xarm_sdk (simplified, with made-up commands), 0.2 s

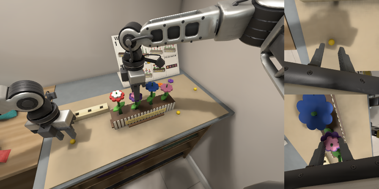R 442 -64 979, 0 0 -100, -100 -4 0, 33. L 371 211 885, 0 0 -100, -9 -100 0, 34. Base. Head -13 44. Camera 120 -18 1286, 70 -16 -69, -22 -98 0
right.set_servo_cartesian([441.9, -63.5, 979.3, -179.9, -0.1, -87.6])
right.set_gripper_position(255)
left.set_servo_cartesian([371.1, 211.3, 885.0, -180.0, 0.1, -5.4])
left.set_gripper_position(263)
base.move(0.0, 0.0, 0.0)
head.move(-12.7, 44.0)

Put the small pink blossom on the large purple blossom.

right.set_servo_cartesian([441.9, -63.4, 979.5, -179.8, -0.1, -87.5])
right.set_gripper_position(340)
left.set_servo_cartesian([371.3, 211.4, 885.1, -180.0, 0.1, -5.4])
head.move(-12.7, 43.9)
